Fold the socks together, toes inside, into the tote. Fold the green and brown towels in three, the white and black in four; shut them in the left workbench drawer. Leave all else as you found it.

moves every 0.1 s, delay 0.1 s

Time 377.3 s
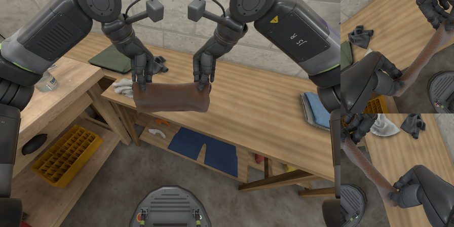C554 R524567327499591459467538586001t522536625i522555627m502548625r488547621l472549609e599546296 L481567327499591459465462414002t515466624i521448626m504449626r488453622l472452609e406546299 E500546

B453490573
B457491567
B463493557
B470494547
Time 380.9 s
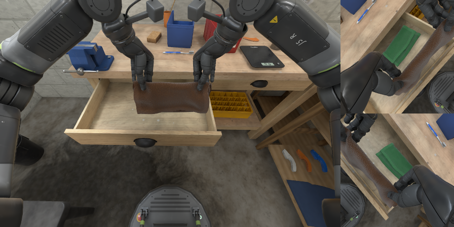C554 R524567327499591459467538586000t525537624i522555627m506547625r488547621l472549609e599546296 L481567327499591460465462414002t513466624i522448626m504448626r488453622l472452609e406547299 E500546

hold
hold
hold
hold
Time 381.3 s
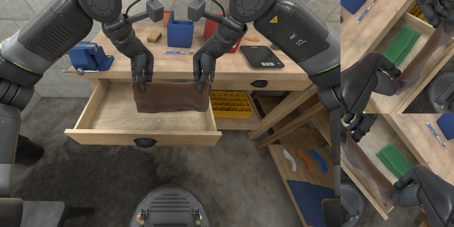C554 R524567327499591459467538586000t525537624i522555627m506547625r488547621l472549609e598546296 L481567327499591459465462414002t513466624i522448626m504448626r488453622l472452609e405547299 E500546

hold
hold
hold
hold
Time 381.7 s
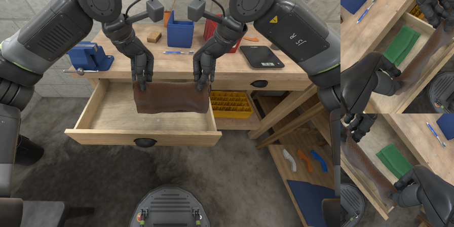C554 R524567327499591459467538586000t525537624i522555627m506547625r488547621l472549609e599546296 L481567327499591459465462414002t513466624i522448626m504448626r488453622l472452609e405547299 E500546

hold
hold
hold
hold
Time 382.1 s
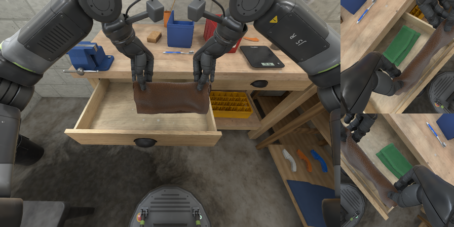C554 R524567327499591459467538586000t525537624i522555627m506547625r488547621l472549609e599546296 L481567327499591459465462414002t513466624i522448626m504448626r488453622l472452609e405547299 E500546

hold
hold
hold
hold
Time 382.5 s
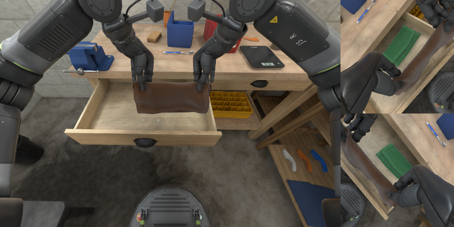C554 R524567327499591459467538586000t525537624i522555627m506547625r488547621l472549609e598546296 L481567327499591459465462414002t513466624i522448626m504448626r488453622l472452609e405547299 E500546

hold
hold
hold
hold
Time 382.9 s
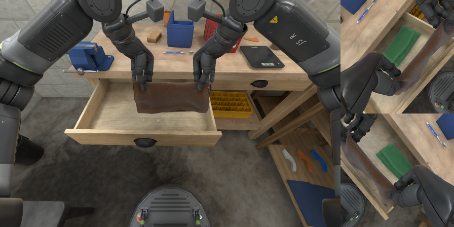C554 R524567327499591459467538586000t525537624i522555627m506547625r488547621l472549609e599546296 L481567327499591459465462414002t513466624i522448626m504448626r488453622l472452609e405547299 E500546

hold
hold
B501505500
B503517500
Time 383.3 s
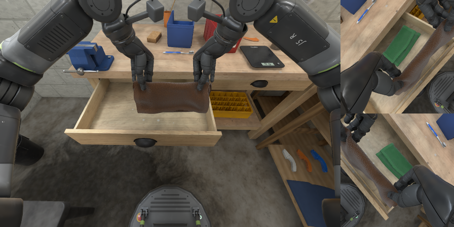C554 R524567327499591459467538586000t525537624i522555627m506547625r488547621l472549609e598546296 L481567327499591459465462414002t513466624i522448626m504448626r488453622l472452609e405547299 E500546

B506534500
B509547500
B511556500
B512558500
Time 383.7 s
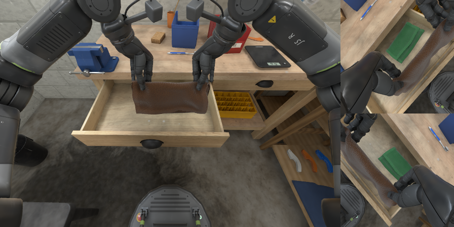C554 R523567327499591459467538586000t525537624i522555627m506547625r488547621l472549609e596546297 L479567328499591460466462414002t513466624i522448626m504448626r488453622l472452609e403547299 E500546

B511555499
B509545499
B505531499
B502514500
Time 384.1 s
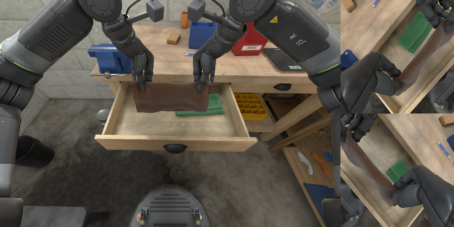C554 R525567327500591459467539586000t525537624i522555627m506547625r488547621l472549609e600546295 L481568327500591459465462414002t513466624i522448626m504448626r488453622l472452609e407546299 E500546

hold
hold
hold
hold
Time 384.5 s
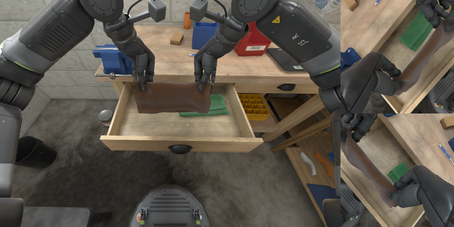C554 R525567327499591459467538586000t525537624i522555627m506547625r488547621l472549609e599546295 L481567327499591460465462414002t513466624i522448626m504448626r488453622l472452609e406546300 E500546

hold
hold
hold
hold
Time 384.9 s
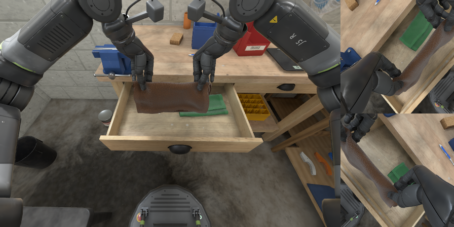C554 R524567327500591459467538586000t525537624i522555627m506547625r488547621l472549609e599546296 L481567327499591459465462414002t513466624i522448626m504448626r488453622l472452609e406547299 E500546

hold
hold
hold
hold
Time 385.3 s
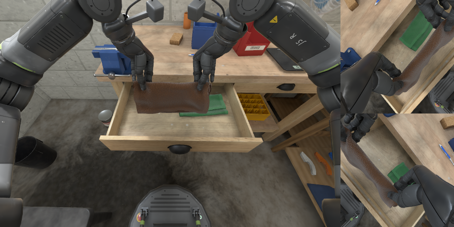C554 R524567327499591459467538586000t525537624i522555627m506547625r488547621l472549609e598546296 L481567327499591459465462414002t513466624i522448626m504448626r488453622l472452609e405547299 E500546

hold
R493499497 L493499497
R485500494 L485500494
R475502491 L476502491
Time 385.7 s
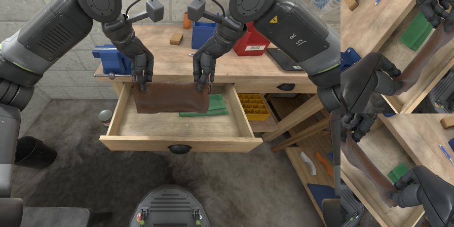C554 R524567327499591459467538586000t525537624i522555627m506547625r488547621l472549609e598546296 L480567327499591460465462414002t513466624i522448626m504448626r488453622l472452609e405547299 E500546

R470504489 L471504490
R468506488 L469506489
R470507489 L470507489
R473508490 L473508490
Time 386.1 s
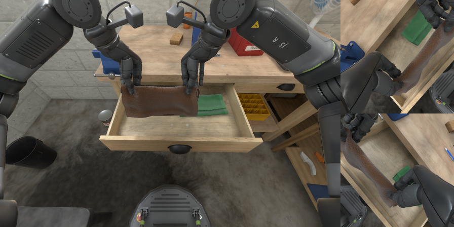C554 R513569324500591459467538586000t525537624i522555627m506547625r488547621l472549609e592546300 L470569324499591460465462414002t513466624i522448626m504448626r488453622l472452609e396549294 E500546

R476510490 L476509491
R479511490 L479511491
R482512491 L482512492
R485512493 L485513492
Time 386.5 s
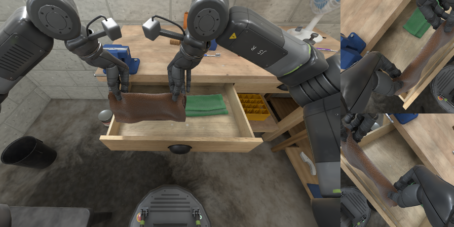C554 R504573320500591459467538586000t525537624i522555627m506547625r488547621l472549609e585547303 L460573321499591460465462414002t513466624i522448626m504448626r488453622l472452609e388552287 E500546

R489513493 L489513493
R494514494 L494513494500501500500
R497515494 L497514495
R500517495 L500517495
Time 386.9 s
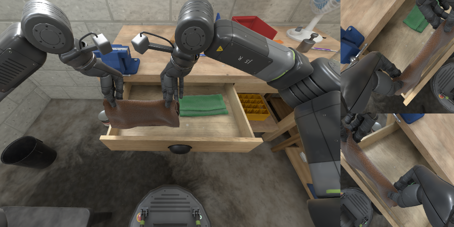C554 R499578318500591459467538586000t525537624i522555627m506547625r488547621l472549609e582549304 L456578318499591460465462414002t513466624i522448626m504448626r488453622l472452609e384555282 E500546

R501519495 L501519495
R501522496 L501522496
R501525496 L501524496
R501526497 L501526496
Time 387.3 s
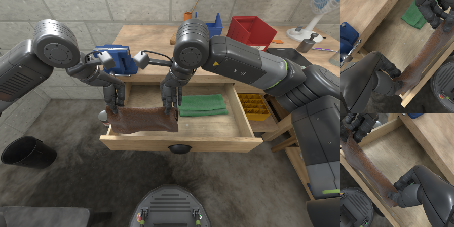C554 R498586316500591459467538586000t525537624i521555627m506547625r488547621l472549609e583553304 L455586317499591460465462415002t513466624i522448626m504448626r488453622l472452609e382558280 E500546

R501527496 L501527496e495509492
R501527497 L500527497e495508492
R501527496 L501527497
R501526497 L501526497
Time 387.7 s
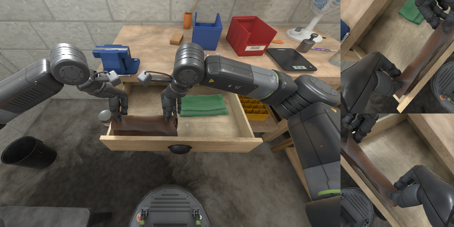C554 R498597316500591459467538586000t525537624i521555627m506547625r488547621l472549609e584559303 L455597316499591459464462415002t513466624i522448626m504448626r488453622l472452609e380562277 E500546

R501525497 L501525497
R501524499 L500524498
R501523500 L501522501
R501522506501500500500 L500521505
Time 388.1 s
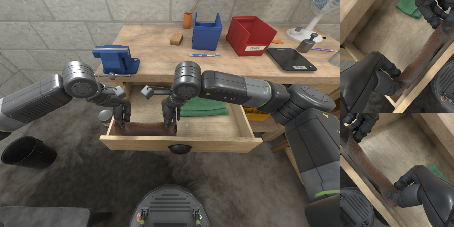C554 R498607315500591459467538586000t525537624i521555627m506547625r488547621l472549609e585565301 L455607315499591459464462415002t513466624i522448626m504448626r488453622l472452609e379566275 E500546

R502521511 L501520511501500500500
R502519516 L501519516
R501518519501500500500 L501519519
R501516520 L501517519501499500500
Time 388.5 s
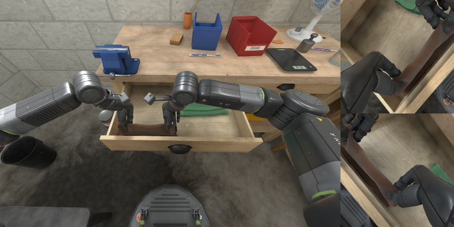C554 R499615319500592460467538586000t525537624i521555627m506547625r488547621l472549609e585569301 L455615319499592460464462414002t513466624i522448626m504448626r488453622l472452609e381570275 E500546

R501516519502500500500 L501515519502499500500
R501514519503500501500 L501514519503500500500
R501514518503500500500 L501514519503500500500
R501513519503500500500 L500513520503500500500
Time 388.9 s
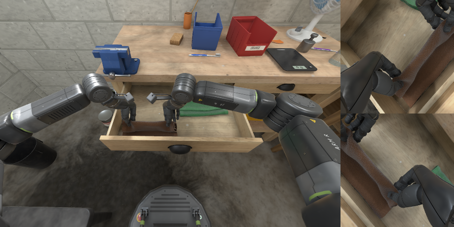C554 R499622326500592461467536587000t525537624i521555627m506547625r488547621l472549609e583571300 L456622327500592461465464414002t513466624i522448626m504448627r488453622l472452609e384573277 E500546

R501513520503500500500 L501512520503500500500
R501512521503500500500 L500511521504500500500
R501510521503500500500 L501510520e508502508
R501507518503500500500m499491495 L501508517503500500500
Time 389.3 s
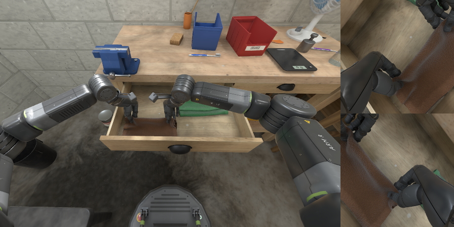C554 R499627335500594465467533588000t525537624i522555627m506548626r488547621l472549609e581573301 L456627335500594465464467413002t513465624i522448626m504448627r488453622l472452609e387575280 E500546

R501505513 L501505513
R501502506 L501501507
R500500502501500501500
hold
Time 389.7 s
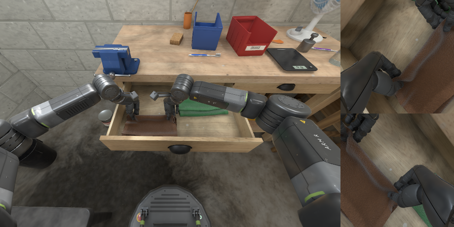C554 R499630340500594467467532589000t524537624i521555627m503547625r488547621l472549609e580574301 L456630341500594467464469412002t513465624i522448626m504448627r487453622l472452609e389576282 E500546

R501498499
L500499499
hold
hold
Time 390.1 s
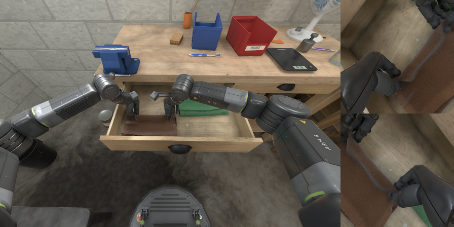C554 R499630340499594467467531589000t524537624i521555627m503547625r488547621l472549609e580574301 L456630341500594467464469412002t513465624i522448626m504448627r487453622l472452609e389576282 E500546

hold
R501499500501500500500 L501499500501500500500
R501499501502500500500 L501499501502500500500
R501499503503500500500 L501499503503499500500
R501499504503500500500 L501498504504499500500
R501499504504500499500 L501499504504500500500
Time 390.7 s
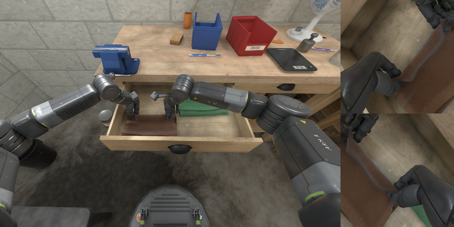C554 R499630341500595469467529590000t524537624i521555627m503547625r488547621l472549609e580574301 L456630342500595469465471411002t513465624i522448626m504448627r487453622l472452609e389576282 E500546

R501499504504500499500 L500499504504500500500
R501499503503500500500i498477491 L500499503503500500500
R501499502502500500500
hold
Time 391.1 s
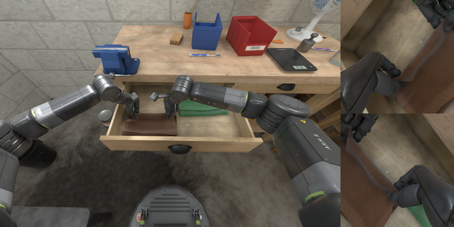C554 R499630343500596473467525591000t524537624i521556627m503547625r488547621l472549609e580573301 L456630344500596473465475410002t513465624i522448626m504448627r487453622l472452609e388576281 E500546

Rt496530487 L501499500501500500500
hold
hold
hold
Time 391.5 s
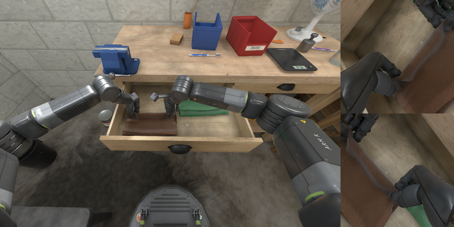C554 R499630343500597474467524591000t523537625i519555627m503547625r488547621l472549609e580573301 L456630344500597475465476410002t513465624i522448626m504448627r487453622l472452609e388576281 E500546

hold
hold
R502499499 L501498499
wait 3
R501499500
hold
hold
R501499500502500501500t496527488i500480492m501494496r500502501l500502500 L500498500501500500500t504473489i498517493m500509495r500498500l500498500
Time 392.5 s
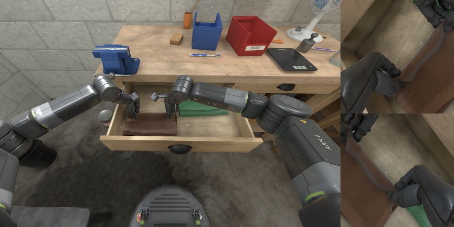C554 R499630344500597474467524591000t523537625i519555627m503547625r488547621l472549609e580573301 L456630344500597475465476410002t513465624i522448626m504448627r487453622l472452609e388576281 E500546

R501498501503500501500t494510495i501495497m501507499r499512502l498510502 L500498501503500500500t503489495i499502498m500497498r499488501l498490501
R501498502504500500500t492489500i501513500m500520501r499521501l498522501 L500498502504500500500t502509500i501482501m500483499r499478501l498479501
R500498502504500500500t490480500i498516498m500524501r499527499l500523500 L501498502504500501500t502518500i502476499m500478500r499476500l500473500
R500498502504500500500t491477500i499520498m501520499r501521499l501516499 L501498502504500501500t502520501i501476498m500482499r501484499
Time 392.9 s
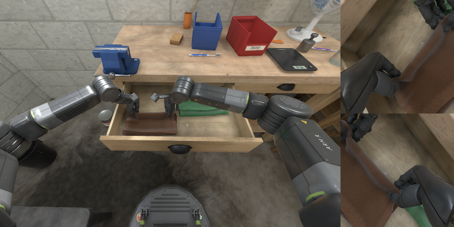C554 R499630344500597477467522592005t522537624i521559627m503555625r487557623l470559611e581573301 L456630345500597477465479409008t513466624i520445627m504443626r487442622l470442610e388576281 E500546

R501498502503500500500t496484500m501514499r501512499l501509499 L501498502503500500500t501513500m500488499r501490499l502490499
R501498502503500500500t499495500i500507500m501507499l501507499 L500498502503500500500t500504500i500495499m500495499r501494500l501495499
R500498502504500500500t501500500i500501500m500503500 L501497502504500500500m500498500
R500498502504500501500t501502500 L501498502504500500500i500501500
